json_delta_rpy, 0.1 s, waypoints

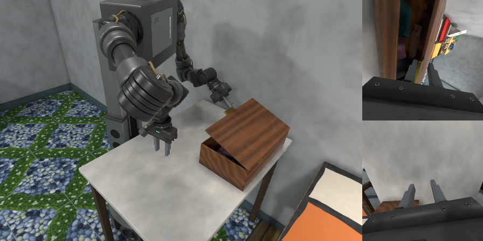R 272 -322 192, 0 0 -100, -97 23 0, 40. L 479 65 221, 76 -33 -56, 52 -22 83, 27. Base. Camera 563 -957 822, -27 78 -57, 94 35 4

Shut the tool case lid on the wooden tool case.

{"right": {"position": {"x": 0.6, "y": 0.3, "z": 0.2}, "rotation": {"roll": 0.2, "pitch": -0.5, "yaw": -0.2}}, "left": {"position": {"x": -1.5, "y": 0.9, "z": -5.5}, "rotation": {"roll": 0.7, "pitch": 0.1, "yaw": 0.0}}, "base": {"forward": 0.1, "left": 0.0, "turn_left": 0.0}}
